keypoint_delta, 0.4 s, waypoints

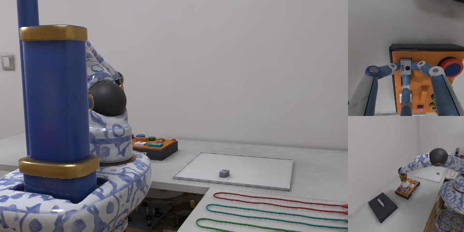R -244 333 1548, 1 100 2, 77 -2 64, 23, tips 0 -21 146, 17 10 147, -15 9 146. Base. Camera 401, 0 15 99, 100 1 0

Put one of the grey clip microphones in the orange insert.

R500502500512500511489501491t500506498i493493496m503498498 B500500500
